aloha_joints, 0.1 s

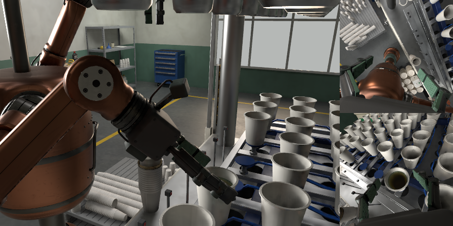R joints -33 71 72 124 88 -84 14, 373 -653 186, 74 -6 -67, -8 -100 0, 108. L joints 153 32 -102 58 154 -110 60, 431 -33 437, 0 0 -100, 0 -100 0, 138. Torso joints 673. Camera 159 -1054 455, 29 90 -32, 95 -31 0
[2.677, 0.552, -1.776, 1.017, 2.696, -1.915, 1.041, 1.00, -0.577, 1.247, 1.257, 2.160, 1.528, -1.466, 0.251, 0.78, 0.673]

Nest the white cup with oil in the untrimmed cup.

[2.677, 0.552, -1.776, 1.018, 2.696, -1.915, 1.041, 1.00, -0.576, 1.248, 1.259, 2.158, 1.530, -1.467, 0.249, 0.49, 0.673]
